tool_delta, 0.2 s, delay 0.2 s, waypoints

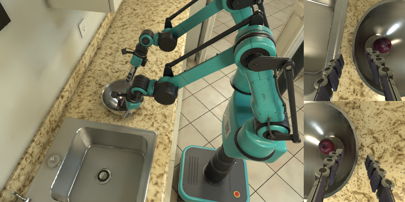R -124 829 803, -39 91 -16, 27 28 92, 47. L -134 827 592, -35 91 21, -19 -29 94, 46. Camera 1981, 0 79 62, 100 0 0

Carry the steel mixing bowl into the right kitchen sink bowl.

R498500511500500499499 L498501511500500500500
